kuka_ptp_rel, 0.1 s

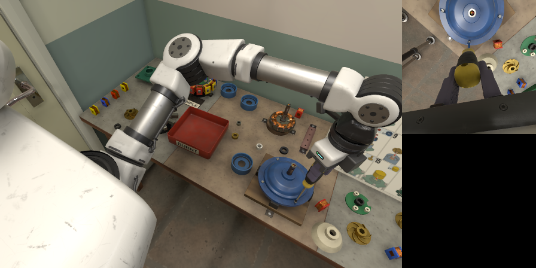R joints -6 115 81 97 64 95 -151, 569 -360 1031, -1 1 -100, 84 -55 -1, 30. Torso joints 573. Base. Camera 199 -266 1499, 54 34 -77, 53 -85 -1

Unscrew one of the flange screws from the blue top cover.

PTP_REL {A1 0.15, A2 0.10, A3 -0.03, A4 -0.30, A5 -0.10, A6 0.16, A7 0.09}
GRIP(20.3)
